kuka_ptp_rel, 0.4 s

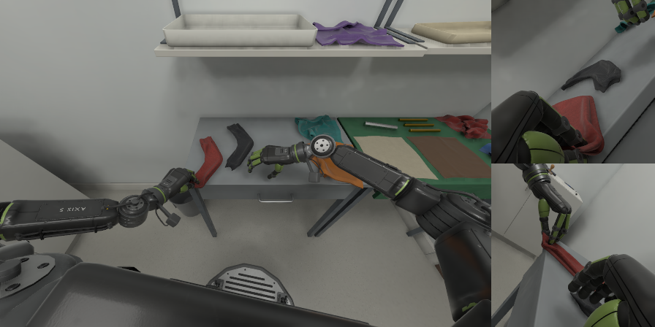R joints 64 34 -75 92 111 -45 -53, 456 23 831, 1 37 -93, 0 93 37, 62, tips 15 8 124, 21 85 126, 4 85 125, -13 86 121, -28 88 109. L joints 46 84 -93 132 -38 -38 109, 397 262 786, 48 -14 -87, -83 25 -50, 0, tips 15 -39 126, 22 -54 127, 3 -51 127, -13 -47 122, -27 -49 110. Torso joints 340. Base. Head 10 50. Camera 97 14 1304, 63 11 -77, 17 -98 0

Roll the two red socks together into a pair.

R: GRIP(61.8)
L: PTP_REL {A1 7.79, A2 -0.27, A3 1.34, A4 1.54, A5 31.69, A6 1.49, A7 -23.51}
L: SET_thumb({thumb_x 0.8, thumb_y -0.9, thumb_z -0.1})
